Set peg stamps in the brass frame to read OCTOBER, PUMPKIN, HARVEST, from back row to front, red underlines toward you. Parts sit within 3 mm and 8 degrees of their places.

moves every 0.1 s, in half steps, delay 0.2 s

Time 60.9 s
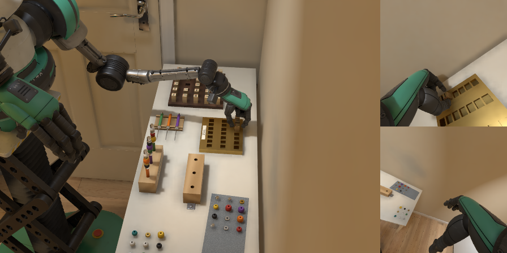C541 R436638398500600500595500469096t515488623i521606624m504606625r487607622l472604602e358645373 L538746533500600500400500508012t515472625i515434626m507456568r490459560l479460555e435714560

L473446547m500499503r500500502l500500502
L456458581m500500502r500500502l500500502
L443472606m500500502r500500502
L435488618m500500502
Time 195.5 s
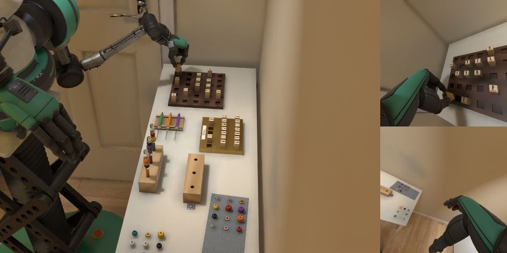C541 R436638398500600500595500469096t515488623i521606624m504606625r487607622l472604602e358645373 L488737608494600508424500435004t515467624i517442626m507455563r490458556l478458551e396722572

L502500501500438500500e544498497
L502500501500440500500
L501500503500442500500
L503500502500446500500
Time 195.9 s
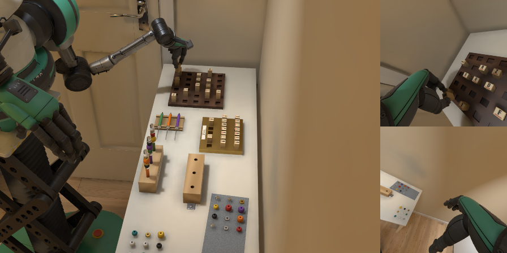C541 R436638398500600500595500469096t515488623i521606624m504606625r487607622l472604602e358645373 L488737608491600504458500409004t515467624i517442626m507455563r490458556l478458551e405722570

L502500501499460502500
L500500500499480502500
Lt503485495r499499500
hold
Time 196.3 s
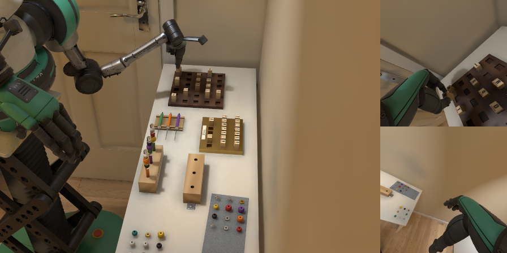C541 R436638398500600500595500469096t515488623i521606624m504606625r487607622l472604602e358645373 L488737609490600501490500401004t515467624i517442626m507455563r490458556l478458551e413722566

hold
hold
L500510500
L501522503
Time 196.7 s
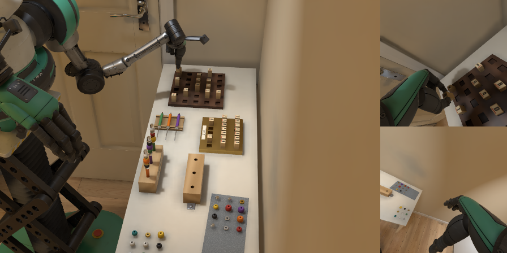C541 R436638398500600500595500469096t515488623i521606624m504606625r487607622l472604602e358645373 L488737609490599501491500400004t516467624i517442626m507455563r489457556l478458551e413722567

L499532502
L499534502e486502500
L500532500
L500524500
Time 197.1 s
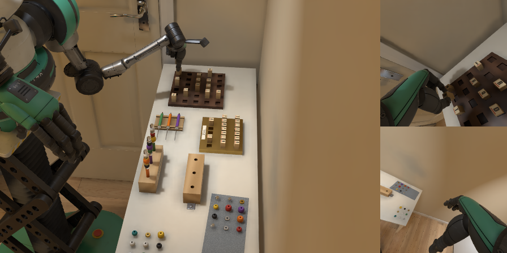C541 R436638398500600500595500469096t515488623i521606624m504606625r487607622l472604602e358645373 L488742609490599501490500400004t516467624i517442626m507455563r489457556l478458551e411722566

L500518500
L500514500
L500508500500498500500
hold
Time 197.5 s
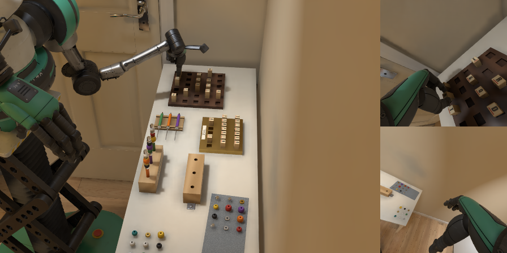C541 R436638398500600500595500469096t515488623i521606624m504606625r487607622l472604602e358645373 L488747609490599501490500400004t516467624i517442626m507455563r489457556l478458551e410722566

hold
hold
Lt501492498i500507498
Lt500501500i500501500
Li500499500
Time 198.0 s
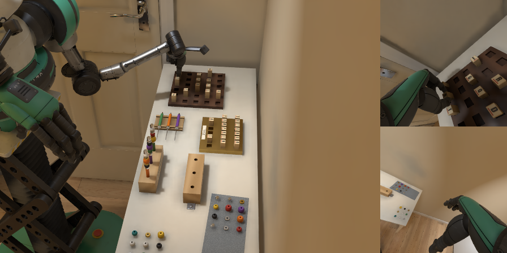C541 R436638398500600500595500469096t515488623i521606624m504606625r487607622l472604602e358645373 L488748609490599501491500400004t516467624i517442626m507455563r489457556l478458551e410722565

Lt500502500i501499500
Lt500502500i500498500
Lt500502500i500497500
Lt500503500
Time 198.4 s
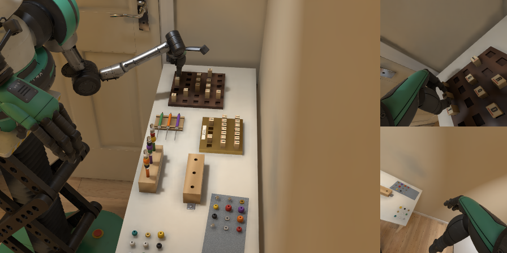C541 R436638398500600500595500469096t515488623i521606624m504606625r487607622l472604602e358645373 L488747609490599501491500400007t516470625i517440626m507455563r489457556l478458551e410722565

Lt500501500i499496500m500502503r500501502l500501503
Lt499500500m500503505r500502506
Li499499499m500501507r500500505l501502506
L500492500m500500504r500501503l500501503
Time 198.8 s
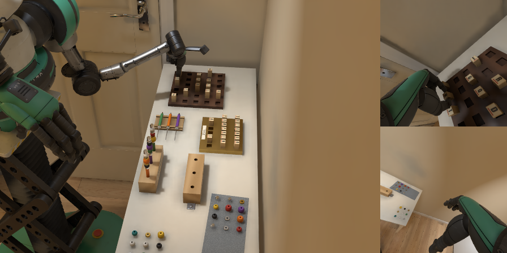C541 R436638398500600500595500469096t515488623i521606624m504606625r487607622l472604602e358645373 L488747609490599501491500400011t516472625i516436626m507456565r490458557l478459552e410722565

L500478500m500500503r500500502l500500503
L500470500501508498500m500500502r500500502l500500502
L500476500501522498500m500500502r500500502
L498486499499536497500m500500502r500500502
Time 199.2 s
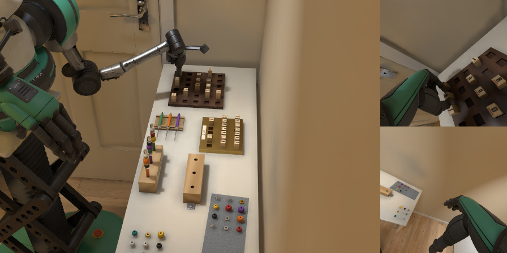C541 R436638398500600500595500469096t515488623i521606624m504606625r487607622l472604602e358645373 L488745609490600501491500400010t515471625i515435625m507458570r490459562l478460557e410722566

L498492499499550497500m500500502r500500502l501500501
L498496499499558497500r500500502
L498498499499560497500m499499502
L497498501498558496500r500501501l500501501e443492535
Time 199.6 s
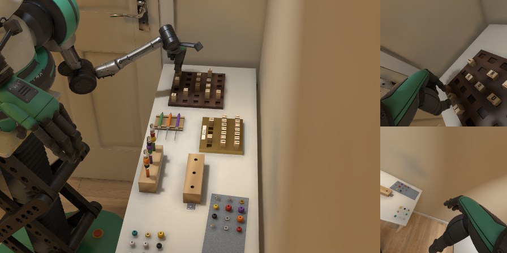C541 R436638398500600500595500469096t515488623i521606624m504606625r487607622l472604602e358645373 L488742609492600503463500407010t515471625i515435625m507458572r490459565l478460558e401722570

L498498499498560496500
L498500499497560498500
L500500500497560498500
L499498502495558497500
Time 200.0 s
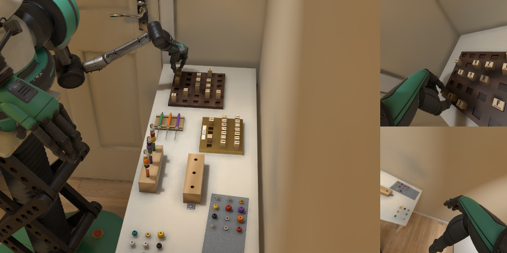C541 R436638398500600500595500469096t515488623i521606624m504606625r487607622l472604602e358645373 L488742608496600505428500431010t515471625i515435625m506457574r490460566l478461559e391720577

L499498502495558497500
L500500500497560498500
L500500500497560498500
L498500499496558500500
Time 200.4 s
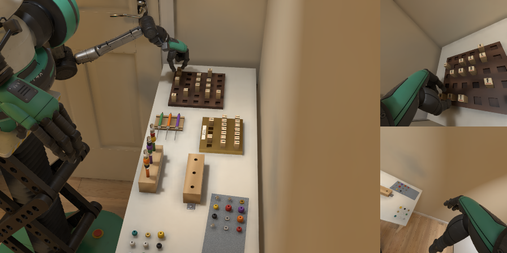C541 R436638398500600500595500469096t515488623i521606624m504606625r487607622l472604602e358645373 L488742609499600503406500466010t515471625i515435625m506457574r490460566l478461560e385716585

L498500499496554500500
L500498500496540500500
L500498500
hold
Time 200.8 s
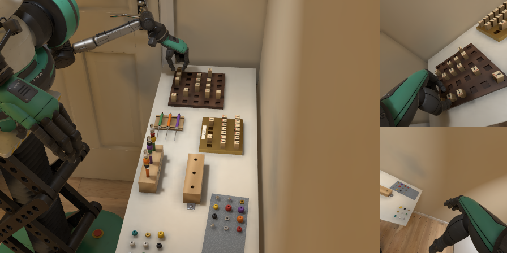C541 R436638398500600500595500469096t515488623i521606624m504606625r487607622l472604602e358645373 L487742608500600501400500505010t515471625i515435625m506457574r490460566l478461560e384711592

L498500499500500500500
hold
L500500500
L500506500
L500514500
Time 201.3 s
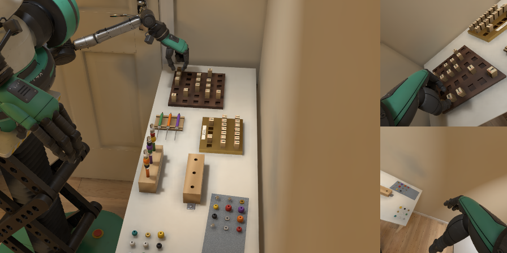C541 R436638398500600500595500469096t515488623i521606624m504606625r487607622l472604602e358645373 L487742608500600500400500509010t515471625i515435625m506457574r490460566l478461560e384711593

L500518500
L500520500
L500518500
L500516500
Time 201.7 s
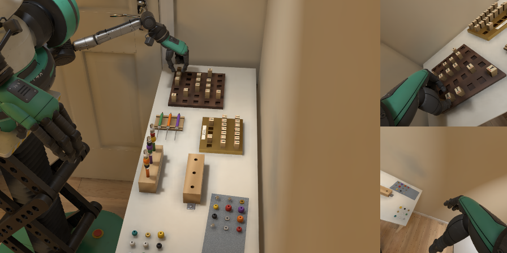C541 R436638398500600500595500469096t515488623i521606624m504606625r487607622l472604602e358645373 L487745608500600500400500509010t515471625i515435625m506457574r490460566l478461560e384711592

L500510500
L500506500
L500504500
hold
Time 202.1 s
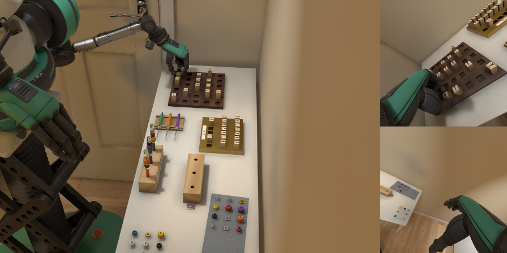C541 R436638398500600500595500469096t515488623i521606624m504606625r487607622l472604602e358645373 L487748608500600500400500509010t515471625i515435625m506457574r490460566l478461560e383711591

hold
L500498500
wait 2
Lt500497500i500502500
Lt500494500i500504500
hold
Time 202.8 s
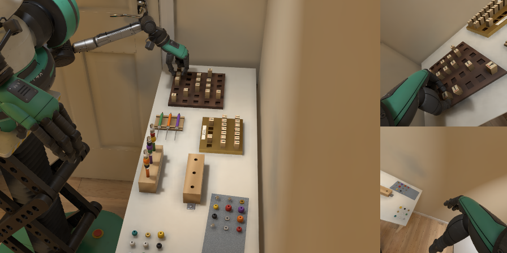C541 R436638398500600500595500469096t515488623i521606624m504606625r487607622l472604602e358645373 L487748608500600500400500509010t515471625i515435625m506457574r490460566l478461560e383712591

Lt500495500i500504500
Lt500499500i500501500
Lt500494498i501506498m500500499r500500499l501500499
Lt501488496i502511496m500500497r500500497l501500497
Lt501485495i502514495
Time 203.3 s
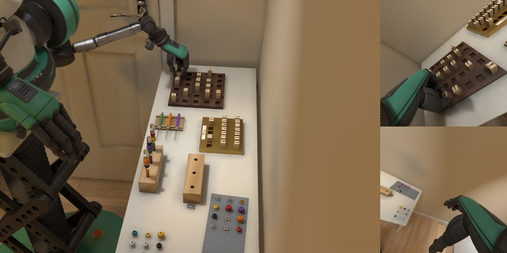C541 R436638398500600500595500469096t515488623i521606624m504606625r487607622l472604602e358645373 L487748608500600500400500509005t515467625i515438626m506457574r490460566l478461560e383711591

L500498500t501486495i502513496m500500497r500500497
L500490500t501486495m500500497r500500497l501499497
L500480500m500500497
L500460500m500500497r500500497
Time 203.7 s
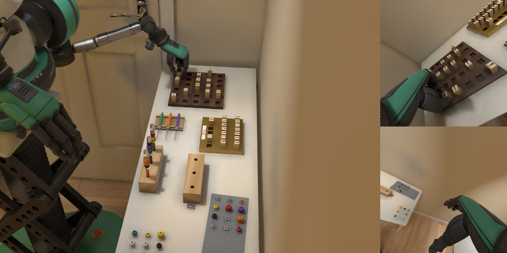C541 R436638398500600500595500469096t515488623i521606624m504606625r487607622l472604602e358645373 L487748608500600500400500509002t515465624i516439625m506457571r490460563l479461557e384711592

L502442497i502514495m500500497r500499497l500500498
L509436482
L516444463m500500497r500499497l500500498
L531462437
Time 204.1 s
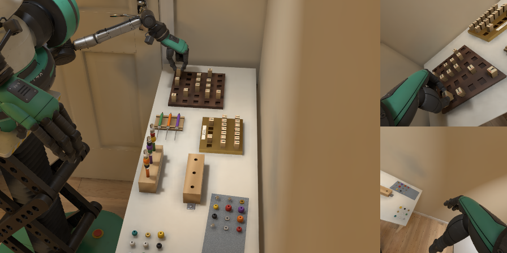C541 R436638398500600500595500469096t515488623i521606624m504606625r487607622l472604602e358645373 L488739608500600500400500509002t515465624i516439625m506456567r490460559l479460553e385710594

L541478417
L546490404t502487496m500499498r500499499l500499499
L546496401
L546500401
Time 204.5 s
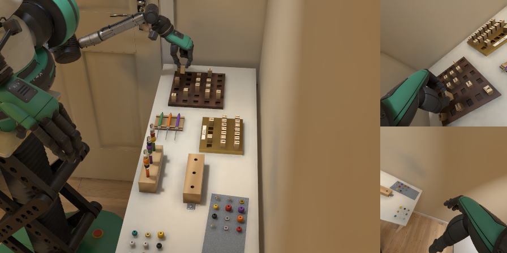C541 R436638398500600500595500469096t515488623i521606624m504606625r487607622l472604602e358645373 L494732594500600500400500509002t515465624i516439625m506456565r490459557l479460552e392711594

L547498402r500499499l500499499
L547498402
L547500402
L546504404
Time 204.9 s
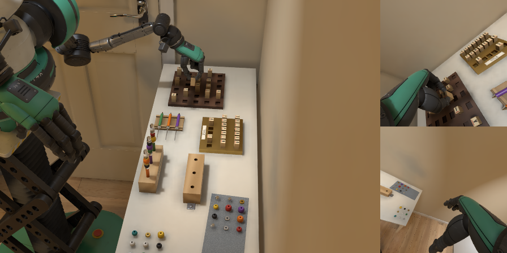C541 R436638398500600500595500469096t515488623i521606624m504606625r487607622l472604602e358645373 L504732574500600501400500509003t515465624i516440625m506455563r490458556l478459551e404713591

L545508406498498499500
L540516414
L533522429
L522524455
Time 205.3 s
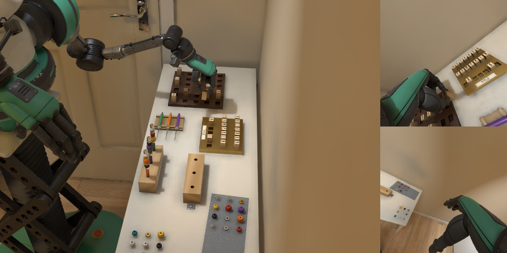C541 R436638398500600500595500469096t515488623i521606624m504606625r487607622l472604602e358645373 L513733554500600500400500508003t515465624i516440625m506455563r490458556l478458550e416714584

L509522478
L503514492
hold
hold
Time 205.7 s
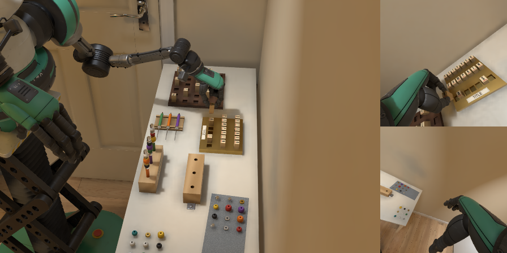C541 R436638398500600500595500469096t515488623i521606624m504606625r487607622l472604602e358645373 L517737546500600500400500508003t515465624i516440625m506455563r490458556l478458550e418715580

hold
L500510500499500497500
L500522500500502496500
L498528499
L500528500499500497500
